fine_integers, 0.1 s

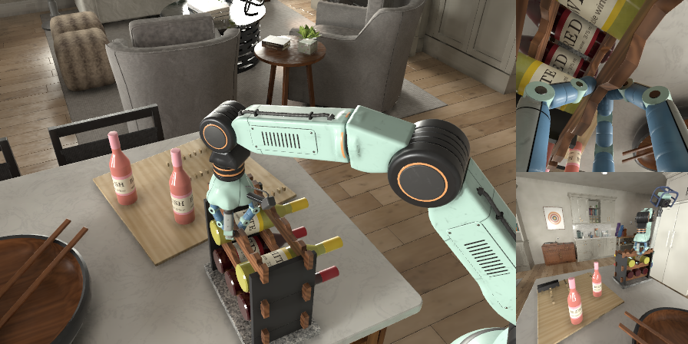R 366 -459 257, 0 1 -100, 100 0 0, 5, tips 0 -15 144, 5 7 141, -5 7 141. Base. Camera 625 222 954, -34 -72 -60, -90 43 -2
36643,-45906,25659,-22179,-22161,-92,544,0,-1502,14415,500,692,14116,-509,694,14070,0,0,0

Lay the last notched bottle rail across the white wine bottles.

36695,-45770,25657,-22185,-22166,-92,1741,0,1057,12725,-1747,-996,11932,1622,-988,12017,2,1,0
